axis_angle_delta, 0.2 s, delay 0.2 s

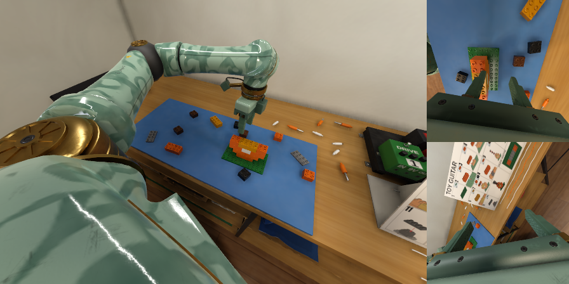R 386 -377 298, 64 19 -74, -36 -78 -51, 110. L 501 256 125, 1 -1 -100, 99 17 1, 50. Base. Head 47 49. Camera 164 58 467, 44 48 -76, 74 -68 0

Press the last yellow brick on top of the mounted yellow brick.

right position: 0.0 -0.1 0.0
left position: 1.6 12.4 -3.8; rotation: 0.02 -0.03 -1.00 14.7
base: 0.0 0.0 0.0
